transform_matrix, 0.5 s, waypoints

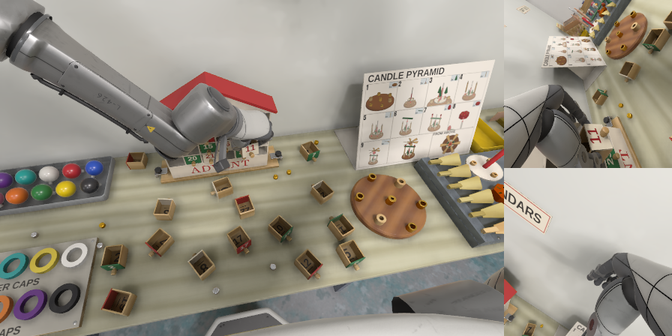R 579 -326 581, 0 0 -100, 100 0 0, 104, tips 9 -10 133, 25 112 135, 7 113 135, -11 113 131. L 544 -87 194, 40 9 -91, -19 98 1, 25, tips 14 -22 134, 16 -77 135, 7 -48 67, -11 -46 60. Base. Camera 129 -16 659, 59 -11 -80, -18 -98 0
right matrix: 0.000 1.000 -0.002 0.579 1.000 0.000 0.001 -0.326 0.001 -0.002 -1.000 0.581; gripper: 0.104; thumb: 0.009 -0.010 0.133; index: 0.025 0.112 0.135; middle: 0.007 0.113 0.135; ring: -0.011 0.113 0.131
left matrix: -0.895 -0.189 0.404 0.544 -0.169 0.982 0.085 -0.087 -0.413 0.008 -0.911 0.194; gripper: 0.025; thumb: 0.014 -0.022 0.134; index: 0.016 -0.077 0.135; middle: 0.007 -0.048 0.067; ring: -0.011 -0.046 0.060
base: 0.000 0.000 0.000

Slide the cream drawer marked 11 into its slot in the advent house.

right matrix: 0.000 1.000 -0.003 0.579 1.000 0.000 0.002 -0.326 0.002 -0.003 -1.000 0.581
left matrix: -0.894 -0.189 0.407 0.560 -0.169 0.982 0.085 -0.087 -0.416 0.007 -0.909 0.194; gripper: 0.010; thumb: 0.013 -0.036 0.132; index: 0.018 -0.063 0.132; middle: 0.007 -0.048 0.068; ring: -0.011 -0.046 0.061
